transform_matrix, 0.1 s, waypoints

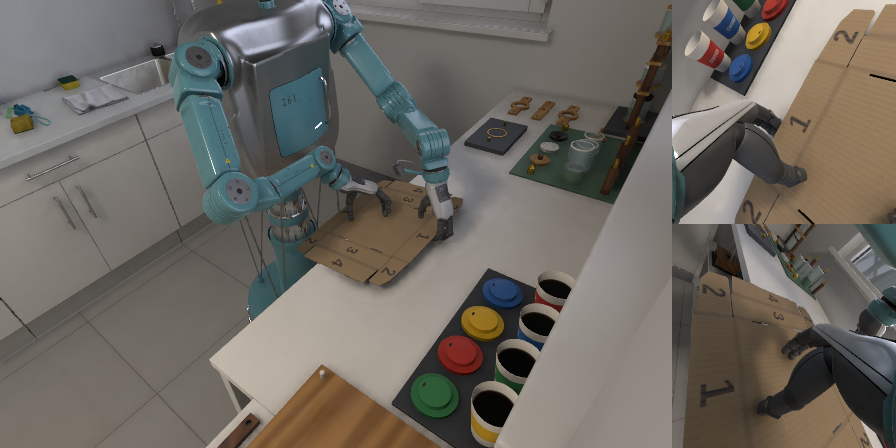R 342 2 16, 12 2 -99, 71 70 10, 81, tips 14 -1 124, 21 94 125, 4 94 125. L 518 36 30, -31 13 -94, -87 37 34, 60, tips 15 -9 125, 21 -85 125, 4 -84 126. Base. Camera 902 -749 743, -52 57 -63, 77 63 -7
right matrix: -0.697 0.707 0.124 0.342 0.713 0.701 0.015 0.002 -0.076 0.099 -0.992 0.016; gripper: 0.081; thumb: 0.014 -0.001 0.124; index: 0.021 0.094 0.125; middle: 0.004 0.094 0.125
left matrix: -0.392 -0.866 -0.312 0.518 -0.920 0.370 0.129 0.036 0.003 0.337 -0.941 0.030; gripper: 0.060; thumb: 0.015 -0.009 0.125; index: 0.021 -0.085 0.125; middle: 0.004 -0.084 0.126
base: 0.000 0.000 0.000

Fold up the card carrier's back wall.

right matrix: -0.707 0.706 0.030 0.344 0.707 0.707 0.008 0.001 -0.016 0.027 -1.000 0.005; gripper: 0.078; thumb: 0.015 0.002 0.125; middle: 0.004 0.097 0.126
left matrix: -0.392 -0.864 -0.315 0.515 -0.920 0.370 0.130 0.036 0.004 0.341 -0.940 0.031; gripper: 0.061; index: 0.021 -0.084 0.125; middle: 0.004 -0.085 0.126
